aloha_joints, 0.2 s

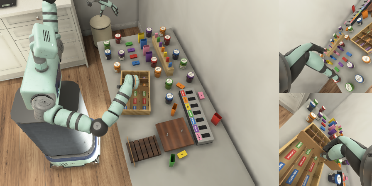R joints 87 46 -53 86 118 -82 1, 568 -45 1007, 7 -2 -100, 23 97 0, 0, tips 13 35 104, 18 45 105, 4 46 105. L joints 21 136 15 97 150 -83 47, 440 346 1248, 0 0 -100, -100 0 0, 81, tips 13 10 103, 18 -89 104, 3 -90 105. Torso joints 198. Base. Camera 521 -878 2158, 5 56 -82, 100 -9 0
[0.373, 2.374, 0.261, 1.697, 2.622, -1.457, 0.826, 1.00, 0.013, 0.010, 0.103, 0.018, -0.089, 0.104, 0.003, -0.090, 0.105, 1.514, 0.804, -0.916, 1.499, 2.061, -1.433, 0.018, 0.00, 0.013, 0.035, 0.104, 0.018, 0.045, 0.105, 0.004, 0.046, 0.105, 0.198, 0.000, 0.000, 0.000]

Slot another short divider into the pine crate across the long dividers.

[0.374, 2.375, 0.261, 1.697, 2.623, -1.457, 0.827, 1.00, 0.013, 0.010, 0.103, 0.018, -0.089, 0.104, 0.003, -0.090, 0.105, 1.474, 0.719, -0.915, 1.435, 2.053, -1.428, -0.124, 0.01, 0.015, 0.051, 0.097, 0.017, 0.034, 0.100, 0.003, 0.041, 0.102, 0.198, 0.000, 0.000, 0.000]
